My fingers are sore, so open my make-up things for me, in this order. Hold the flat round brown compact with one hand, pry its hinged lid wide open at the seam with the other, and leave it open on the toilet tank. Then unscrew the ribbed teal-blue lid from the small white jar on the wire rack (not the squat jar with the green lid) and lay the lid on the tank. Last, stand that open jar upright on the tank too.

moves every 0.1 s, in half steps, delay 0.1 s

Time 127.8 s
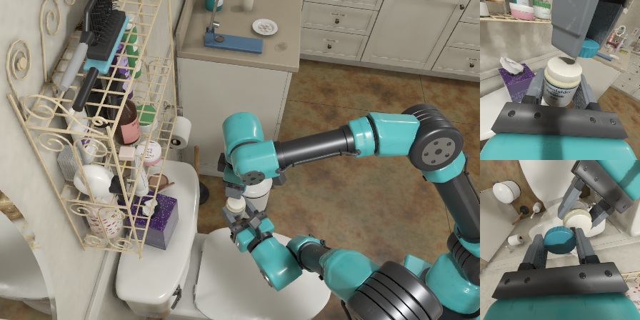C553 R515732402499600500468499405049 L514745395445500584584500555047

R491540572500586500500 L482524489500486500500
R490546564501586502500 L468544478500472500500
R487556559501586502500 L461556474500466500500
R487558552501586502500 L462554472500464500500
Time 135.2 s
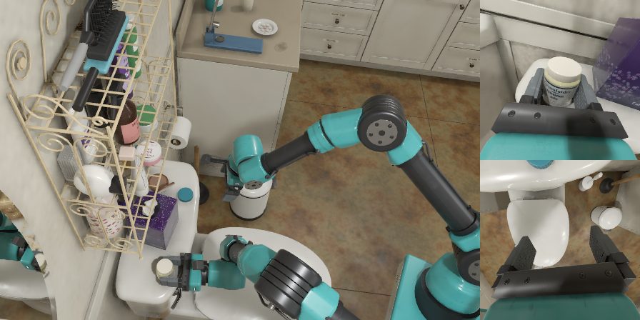C553 R512799444474596503496496600094 L467804373400500503503500600055

hold
L502500501
L519498500
L540494500
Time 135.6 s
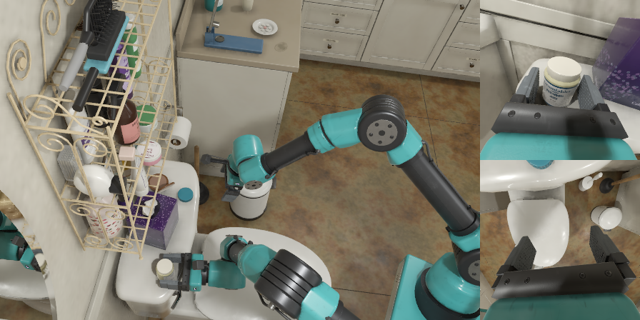C553 R512799444474596503496496600094 L467804374400500503503500600066

L552490499
L554488498500500500521
L562478498
L573466499500500500525
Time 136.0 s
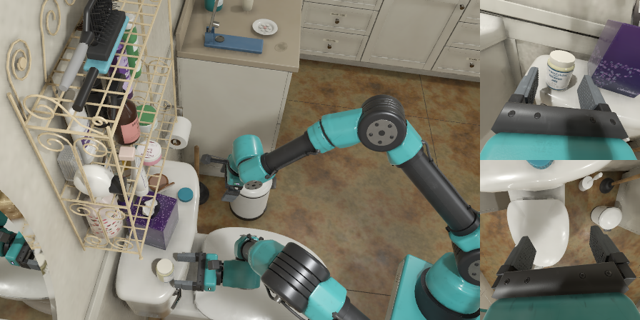C553 R512799444474596503496496600094 L479802373400501503503500600073

L577458499
L573458499
L546472501
L515490502
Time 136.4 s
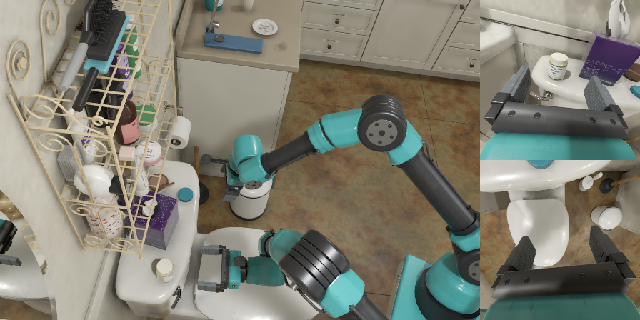C553 R512799444474596503496496600094 L495793373400501504504500600094

hold
L500500500
hold
hold
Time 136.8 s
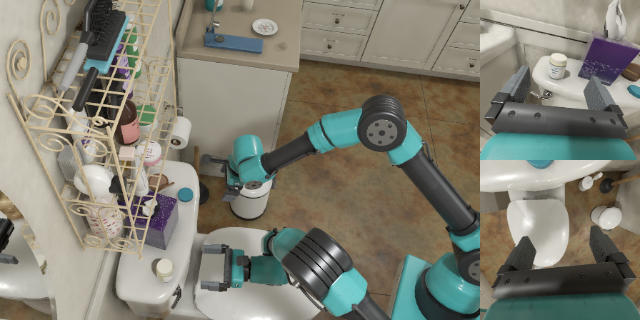C553 R512799444474596503496496600094 L495793373400501503503500600094

hold
hold
hold
hold
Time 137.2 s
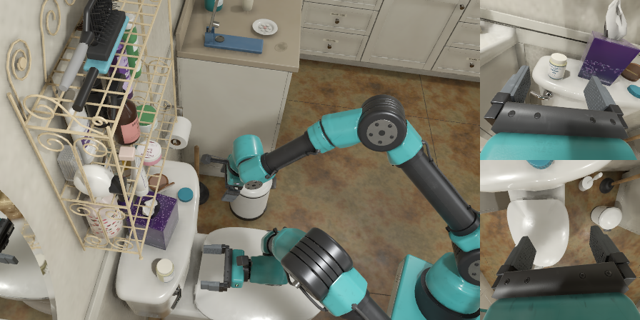C553 R512799444474596503496496600094 L495793373400500503503500600094

done
